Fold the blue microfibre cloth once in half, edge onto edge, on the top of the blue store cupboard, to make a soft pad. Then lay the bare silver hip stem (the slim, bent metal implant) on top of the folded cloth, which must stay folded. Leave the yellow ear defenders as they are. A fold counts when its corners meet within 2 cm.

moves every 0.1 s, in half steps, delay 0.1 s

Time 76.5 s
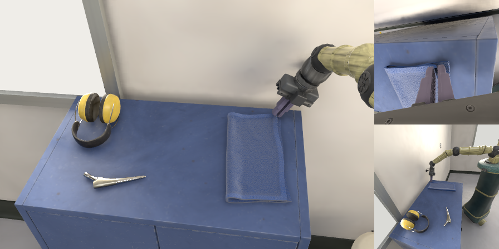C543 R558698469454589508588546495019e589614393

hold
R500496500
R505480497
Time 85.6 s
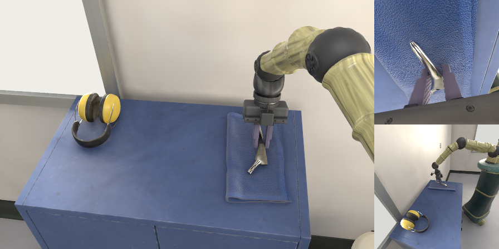C543 R541697433493596474600506495020e559594387

R500510500500500500504
hold
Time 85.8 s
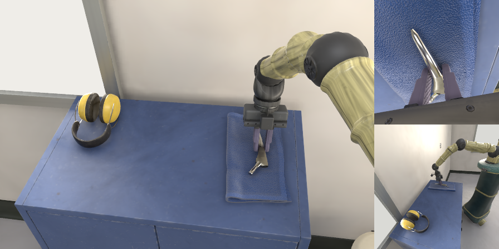C543 R541699433493596474600505495020e559595387

R500500498
hold
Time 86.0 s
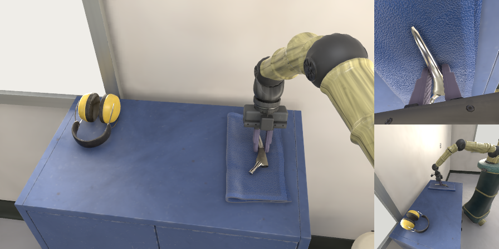C543 R541699433493596474600505495019e559595387

hold
hold
R500500500500500500516
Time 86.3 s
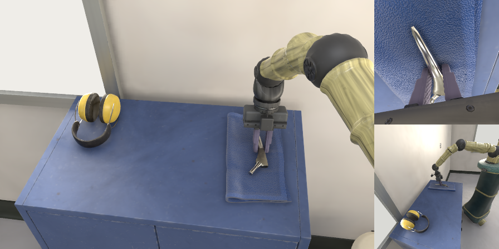C543 R541699433493596474600505495019e559595387

hold
hold
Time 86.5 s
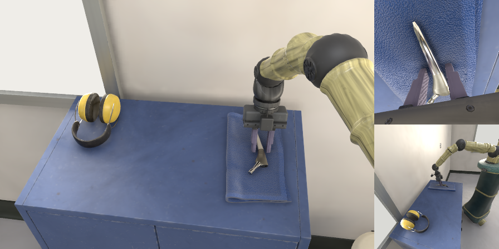C543 R541699433493596474600505495035e559595387

hold
R500488500
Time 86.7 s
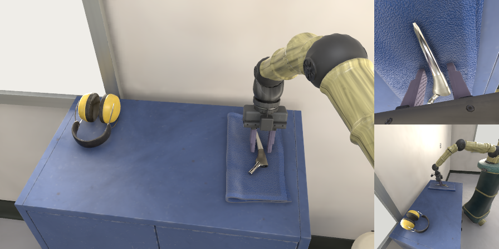C543 R541699433493596474600505495035e559595387

R500468500
R503442493500500500507
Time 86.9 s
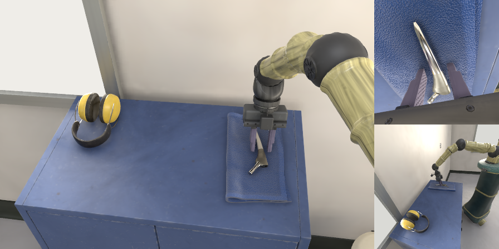C543 R541696433493596474600505495035e559593387

R505418485
R508406472500500500517
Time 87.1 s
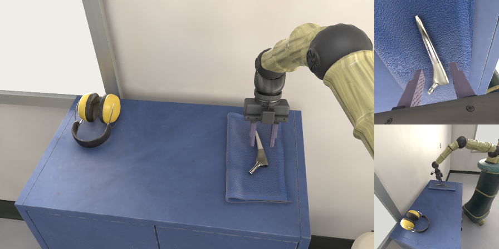C543 R542688432493596474600506495042e560586384

R513406454
R517412445500500500515
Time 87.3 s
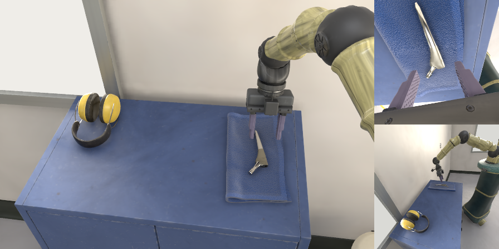C543 R543678427493596475600506495059e561575380

R517416445
R515430454498500498506
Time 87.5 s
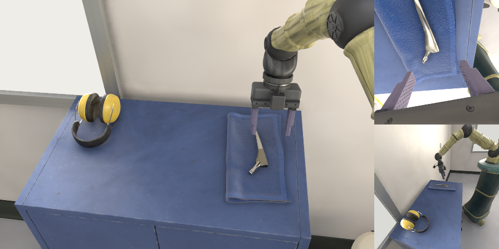C543 R545669421493597475600506495074e562565375

R509450467
R504472483
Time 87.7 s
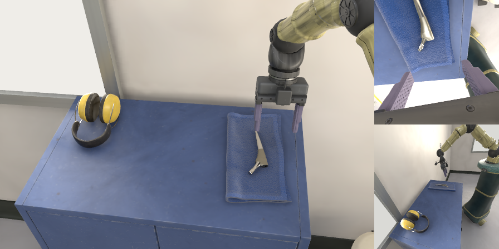C543 R546663417494596474600505495080e563560371

R503488493500500500500
hold
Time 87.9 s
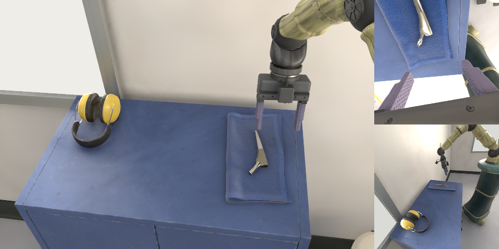C543 R546662416494596474600505495080e563558370

hold
R500500500
